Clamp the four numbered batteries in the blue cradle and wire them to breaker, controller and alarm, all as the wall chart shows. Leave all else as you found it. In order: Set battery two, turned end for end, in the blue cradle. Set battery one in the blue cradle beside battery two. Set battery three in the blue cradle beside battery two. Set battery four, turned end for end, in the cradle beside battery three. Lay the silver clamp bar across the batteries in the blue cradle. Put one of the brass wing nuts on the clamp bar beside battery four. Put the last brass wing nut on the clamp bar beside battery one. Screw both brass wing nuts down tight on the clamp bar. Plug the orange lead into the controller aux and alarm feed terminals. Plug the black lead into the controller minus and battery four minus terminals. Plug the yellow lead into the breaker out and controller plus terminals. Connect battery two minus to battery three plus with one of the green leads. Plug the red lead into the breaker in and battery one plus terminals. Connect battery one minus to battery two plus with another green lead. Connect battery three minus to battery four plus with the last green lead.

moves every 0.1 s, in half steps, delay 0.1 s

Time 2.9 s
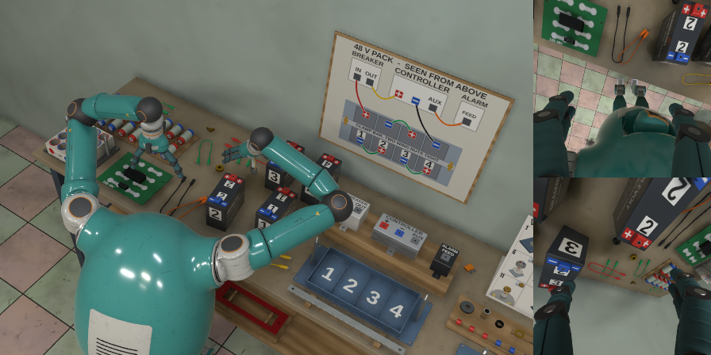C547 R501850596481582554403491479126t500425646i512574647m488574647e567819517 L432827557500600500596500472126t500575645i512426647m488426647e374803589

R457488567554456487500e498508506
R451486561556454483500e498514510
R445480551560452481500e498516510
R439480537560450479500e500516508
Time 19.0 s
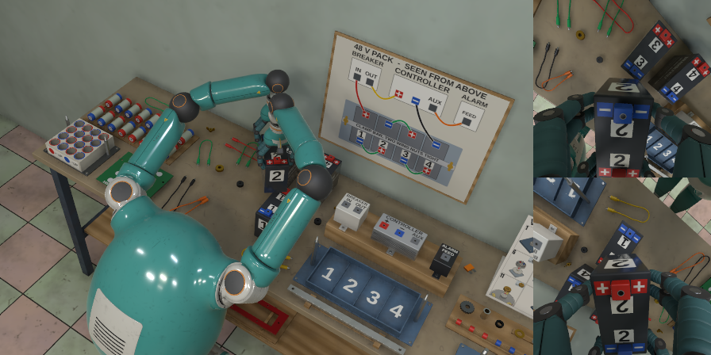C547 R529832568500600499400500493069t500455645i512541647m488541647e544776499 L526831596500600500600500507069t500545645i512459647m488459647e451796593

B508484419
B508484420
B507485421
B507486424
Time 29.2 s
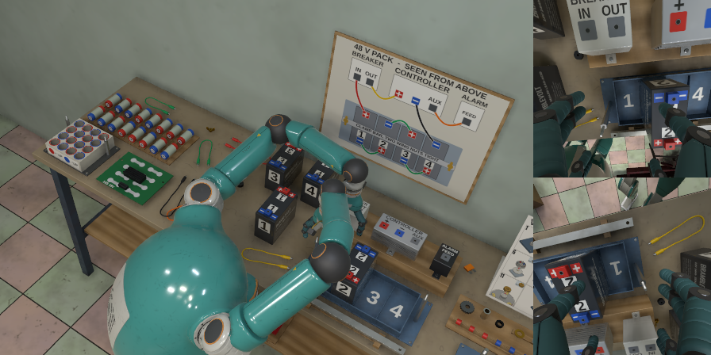C547 R559858514500600500427500568103t500440645i512559647m488559647e551780441 L577856535501600501574500432102t500560645i512441647m488441647e526808585

R441498559500512500500 L451496549500512502500e447494543
R451498549500510500500 L459496543500510502500
R463498537500508502500 L469498531500508502500
R480498518 L484498516
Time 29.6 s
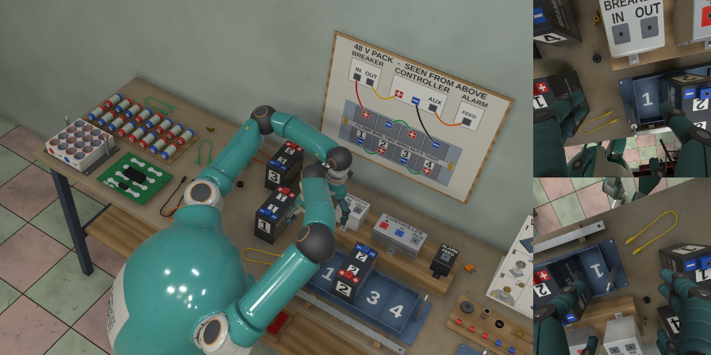C547 R547857526500600499433501574103t500440645i512559647m488559647e543779453 L567855545500600500567500426102t500560645i512441647m488441647e515808595

L496498504500502500500
hold
hold
L500500500 B500500501
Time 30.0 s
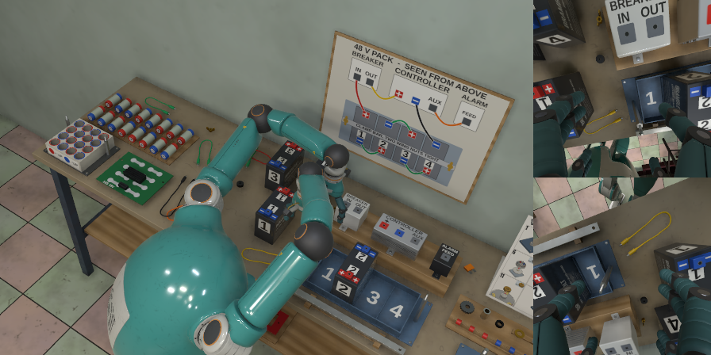C547 R546857527500600499434500575103t500440645i512559647m488559647e542780455 L566855546500600500566500425102t500560645i512441647m488441647e512808596

B499502510
B497505527
B495509544
B493511556
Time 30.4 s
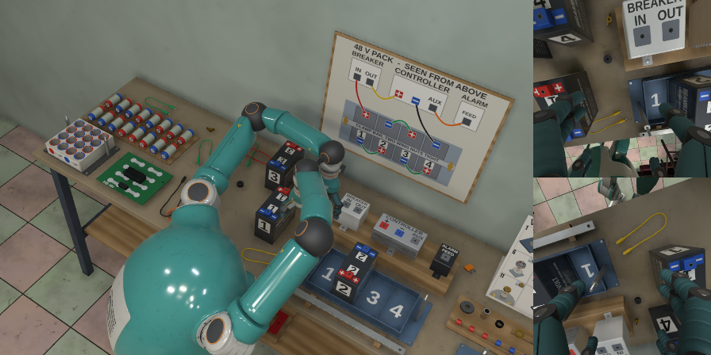C547 R542857532499600500430500571103t500439645i512559647m488559647e542780459 L561855552500600501570500429102t500560645i512441647m488441647e507808599

B492512560
B493511557
B494509547
B496506532
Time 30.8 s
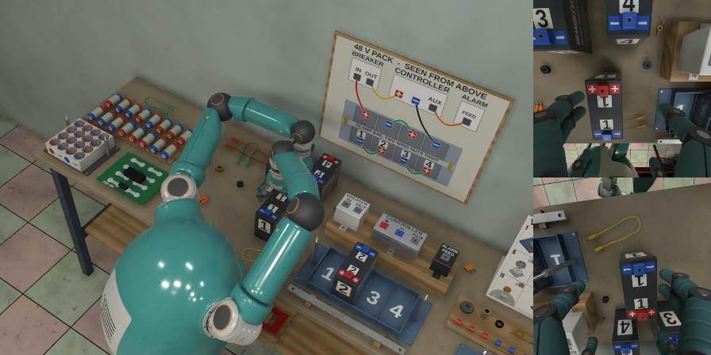C547 R525857549500600499418500558103t500439645i512559647m488559647e538780477 L541855572500600500582500442102t500560645i512441647m488441647e480808608

hold
hold
hold
hold
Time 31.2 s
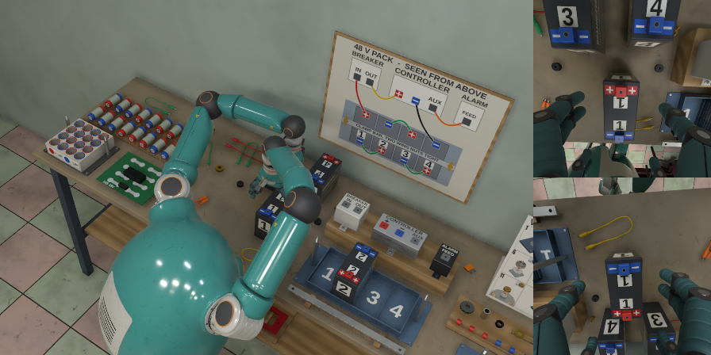C547 R522857552500600499416500554103t500439645i512559647m488559647e537780482 L536855576500600500584500445103t500560645i512441647m488441647e471808610

hold
hold
hold
hold
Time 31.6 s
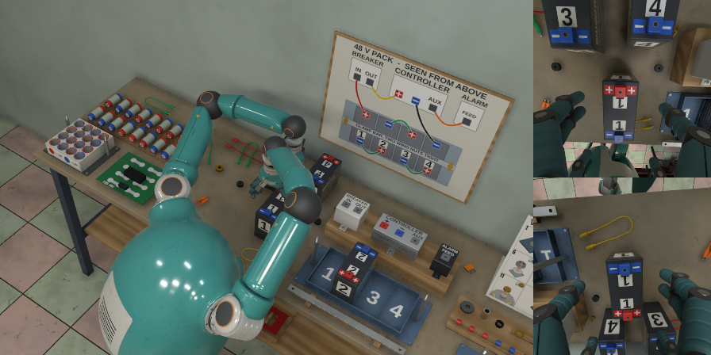C547 R522857552500600499416500555103t500439645i512559647m488559647e537780482 L536855576500600500584500445103t500560645i512441647m488441647e471808610

R498520502t500507500i500496500m500496500 L498520502t500494500i500503500m500504500
R494542504 L494542504500498500500
R492554504500498500500i500496500m500496500 L494556506i500503500
R494554504t500502500i500496500m500496500 L496558504500498500500i500504500m500504500
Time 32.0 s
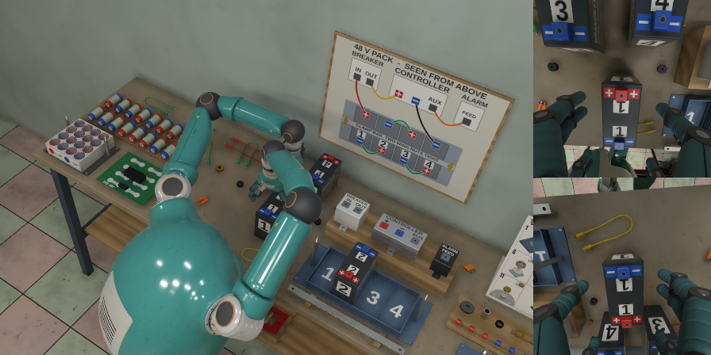C547 R521863553500600499416500554094t500445645i512556647m488556647e537781483 L536861576500600500584500446095t500555645i512443647m488444647e470810611

R496548502i500496500m500496500 L496550502m500504500
R498538500t500501500i500496500m500496500 L498540502t500499500i500504500m500504500
R500528500t500502500i500496500m500496500 L498530500t500498500i500504500m500504500
R502522500t500503500i500496500m500496500 L498524500t500497500i500504500m500504500
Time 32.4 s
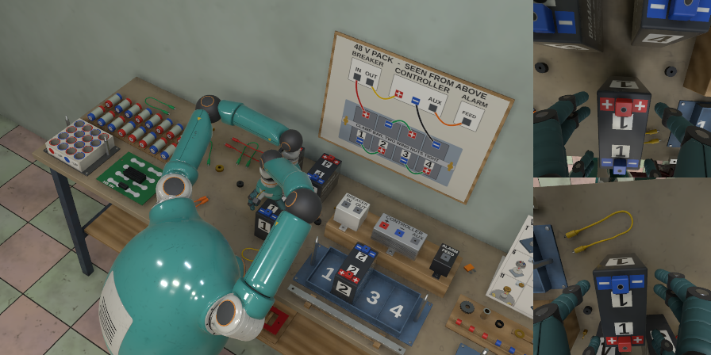C547 R520873553500600499416500554089t500446645i512552647m488552647e538785486 L535871577500600500585500447090t500554645i512447647m488448647e470814613

R500512502t500503500i500496500m500496500 L500512500t500497500i500504500m500504500
R500506500t500503500i500495500m500496500 L500504500t500497500i500504500m500504500
Rt500503500i500495500m500495500 Lt500497500i500504500m500504500
R500500500t500503500i500495500m500495500 L500502500t500497500i500504500m500504500
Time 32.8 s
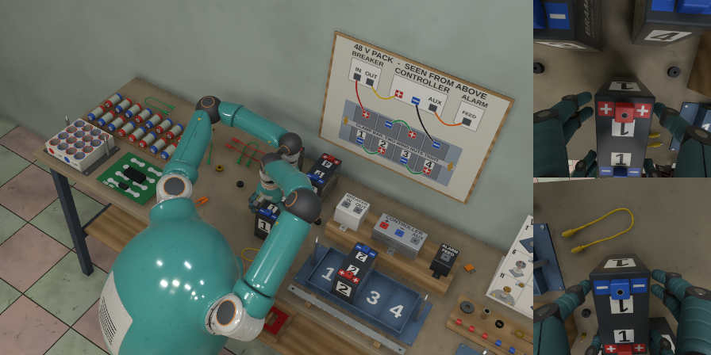C547 R520875553500600499416500554081t500450645i512547647m488548647e538786487 L535873577500600501585500447082t500551645i512451647m488452647e470815613

Rt500503500i500495500m500495500 Lt500497500i500504500m500505500
Rt500503500i500495500m500495500 Lt500497500i500504500m500505500
Rt500504500i500495500m500495500 Lt500501500i500504500m500505500
Rt500507500i500495499m500495499 Li500505500m500505500
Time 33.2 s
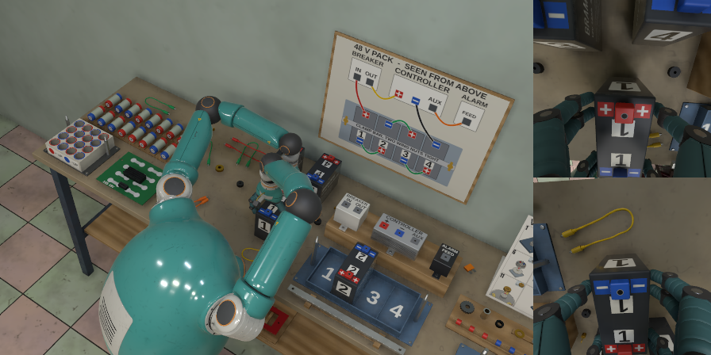C547 R520875553500600499416500554074t500452645i512543647m488543647e538786487 L535874577500600500585500447075t500549645i512456647m488457647e470815613

Rt500525497i500482497m500482497 Lm500500499
Rt500540490i500470493m500470493 Li500505500m500499500
Rt500545487i500466492m500466492 Lt500497500i500501500m500501500
Rt500546485i500464491m500464491 Lt500480499i500512499m500514499
Lt500464493i500525495m500527495
Rt500545486i500463491 Lt500454487i500535491m500535491
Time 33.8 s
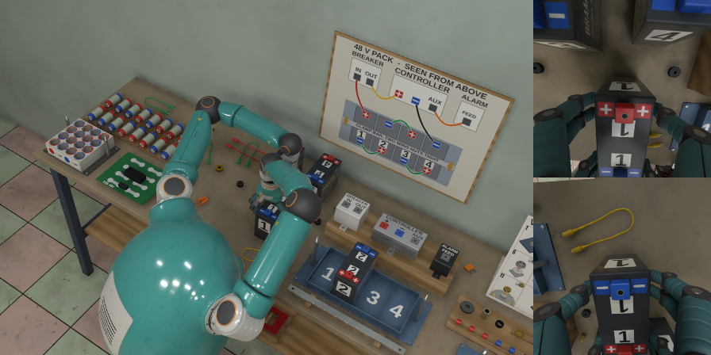C547 R520875553500600499416500554069t500455645i512541646m488541646e538786488 L535874577500600500585500447070t500546645i512459647m488459647e470815613

Rm500463491 Lm500535491
Lt500454486i500537490m500537490
L500498500t500455486
hold
R500496500 L500496500
R500492500 L500492500
R498486500 L500486500
R498482500 L500480500
R498476500 L500476500
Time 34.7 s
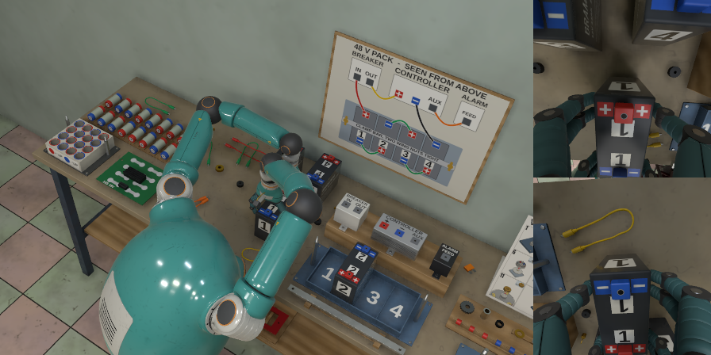C547 R520875553499600499416500554069t500455645i512541646m488541646e538786487 L535874577499600500585501447069t500546645i512459647m488459647e470815613

R498470498 L500470500
R498472498 L498472498
R498468498 L498466498
R498474498 L500472498
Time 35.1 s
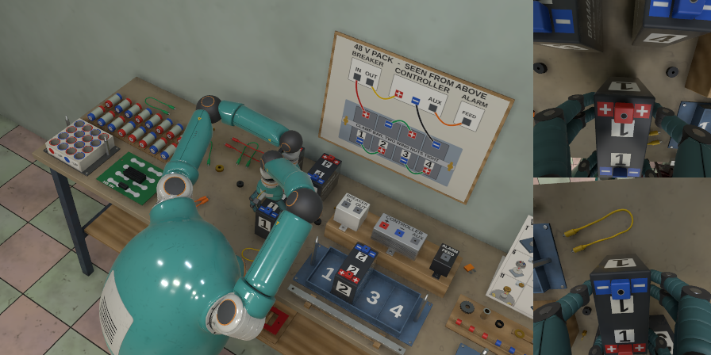C547 R520873553499600499416500554069t500455645i512541647m488542647e538785487 L535871577500600500585500447069t500546645i512459647m488459647e470815613

hold
hold
R498468496 L498468498
R496444496 L498444498e496476494
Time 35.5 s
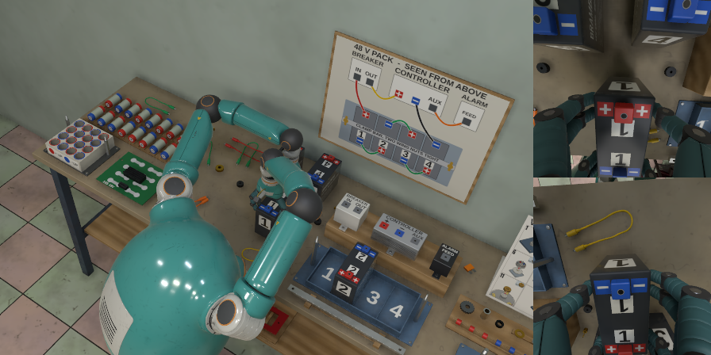C547 R520871553500600499416500554069t500455645i512541647m488541647e538784486 L535869577500600500585500447069t500545645i512459647m488459647e470814613

R496418496 L500418498e498466490
R496406496 L498406496e502466488
R496400496e498482484 L500400496e504468488
R498400494e504488484 L502398496e508468484
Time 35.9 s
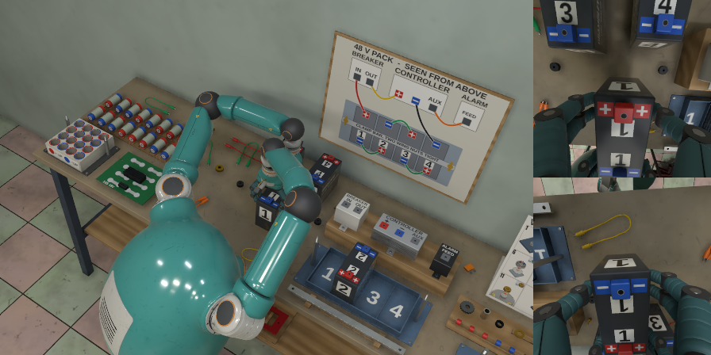C547 R521858554500600499416500554069t500455645i512541647m488541647e536780483 L535856577500600500585500447069t500545645i512459647m488459647e469809611

R506406484e508486478 L512404486e520466480
R515414470e517488470 L521412472e536466473
R533430451e529484455 L537430453e549470465
R545452437e535484441 L551452441e563476459
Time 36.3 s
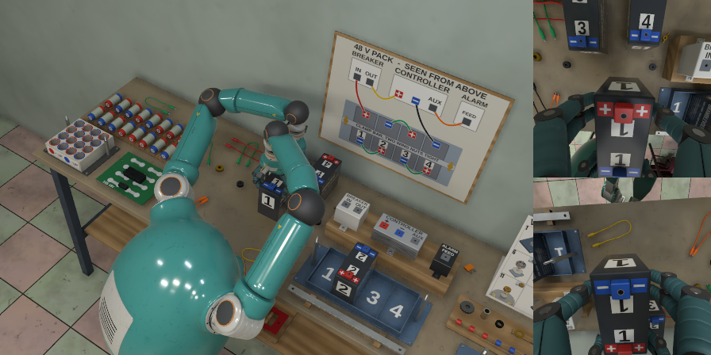C547 R523840551500600500416500554069t500455645i512541647m488541647e539778478 L537838575500600500584500446069t500545645i512459647m488459647e474802607

R553470431e537486435 L559468433e567482455
R553480429e537490433 L559478431e565484451
R553482429e535492431 L557482431e563486447
R551482429e531494431 L557482431e557484441
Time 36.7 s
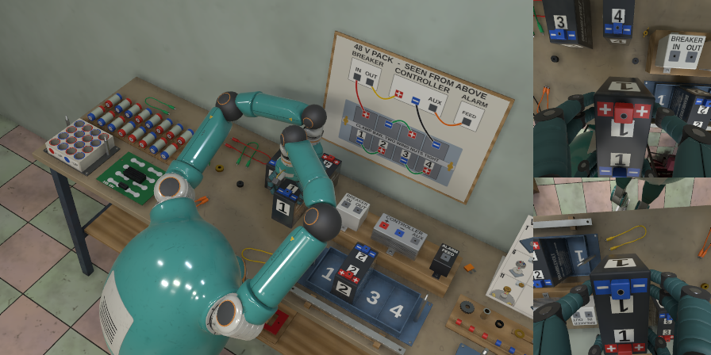C547 R535834538500600500416500554069t500455645i512541647m488541647e548775464 L549833561499600500584500446069t500545645i512459647m488459647e488798597

R551482429498500500500e537508433 L557482431e551474435
R551482429e541518435 L557480433e547474429
R553482431e533516433 L559480433e549484425
R553482431e521510432 L559482433e551492423
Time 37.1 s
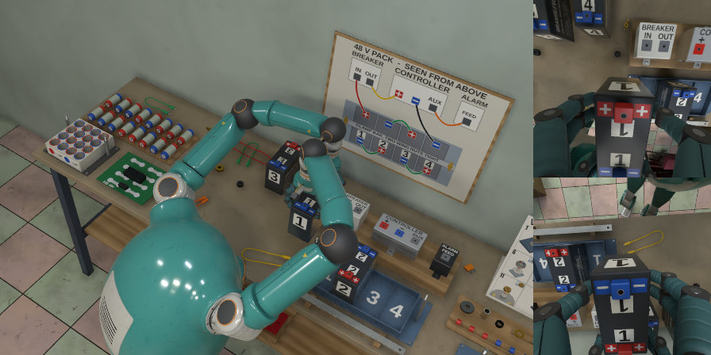C547 R547833523499600500416500555069t500455645i512541647m488541647e556777450 L561832547499600500584501446069t500545645i512459647m488459647e500794584

R551482431e515508432 L557482433e549496419
R547482433e511508436 L553482435502500498500e544498415
R539482443e507508448 L545482445e533500421
R527484457e503506462 L533484461e521500438
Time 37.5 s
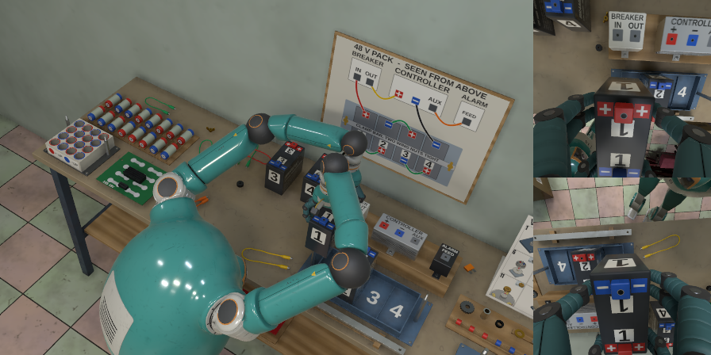C547 R560832509499600499416500555069t500455645i512541647m488541647e561780435 L574830532499600500584501445069t500545645i512459647m488459647e512794567

R512486478e500502480 L516486482e509498464
Re498498494 Le502496490
L496486504
hold
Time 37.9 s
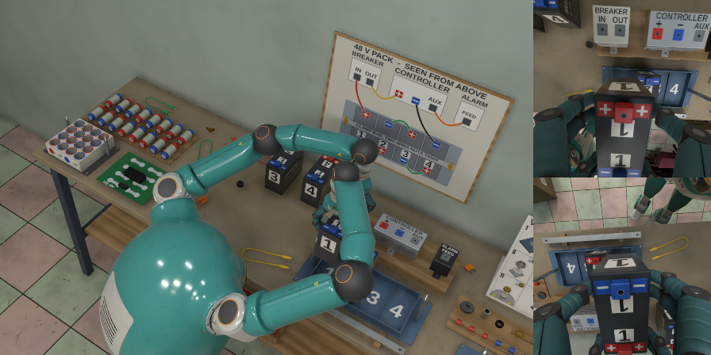C547 R565831503499600499416500555069t500455645i512541647m488541647e562782430 L579830526499600500584501445069t500545645i512459647m488459647e515795558

R492488498500500500500
hold
R492490498 L498490502
R488504504500498496500 L494502506500498496500
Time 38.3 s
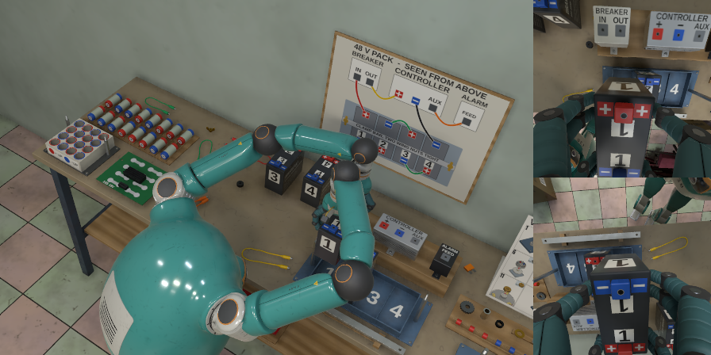C547 R564831503499600499417500555069t500455645i512541647m488541647e562782430 L579830526499600500584501445069t500545645i512459647m488459647e515795558

R484522508500498494500 L488518512500498494500
R484542510498498494500e504504508 L488538514500498492500
R484556508498498494500e506508512 L488554510498498492500
R486562504496500492500e508510514 L490562506498498492500
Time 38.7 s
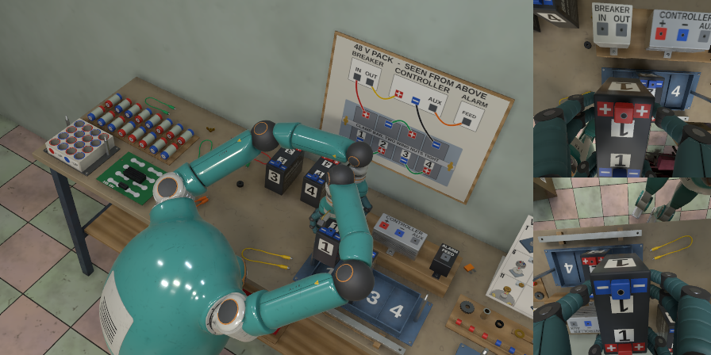C547 R563838505502600499416502555069t500455645i512541647m488541647e563783431 L578836528503600500584498446069t500545645i512459647m488459647e514797565

R488562502496500492500e508512520 L490562506496500492500
R488560502496498492500e506510522 L490558506496500492500e489524542
R486560504496498492500e506510526 L490558506496498492500e491526536
R488548502496500494500e504508524 L490546504496500494500e493520530
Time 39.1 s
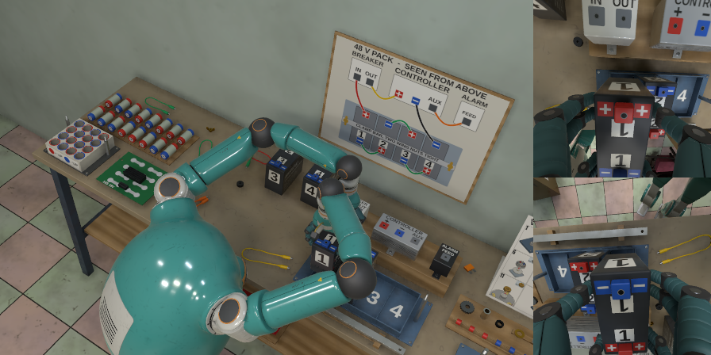C547 R562854506507600496416508554069t500455645i512541647m488542647e566786434 L576853529507600497584492446069t500545645i512459647m488459647e512803575

R490532500498500496500e502506520 L492530504498500494500e494514522
R492512498498500496500e500500512 L494510502e496506514
Re496494504 Le496498504
R494488498 Le498494500
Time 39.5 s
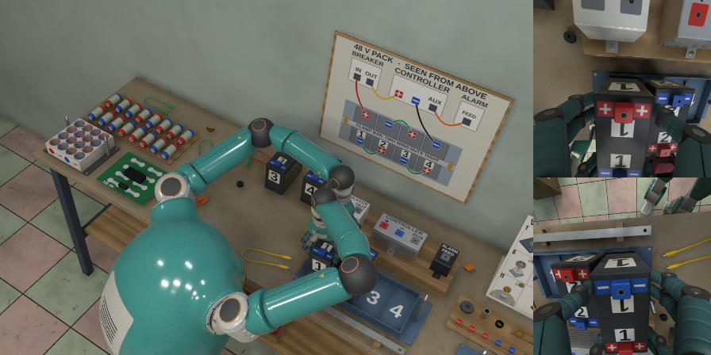C547 R561864506510599494417511554069t500456645i512542647m488542647e567788438 L576863530510599496584489446069t500545645i512459647m488459647e511808579

Le498494500
hold
hold
L496486500
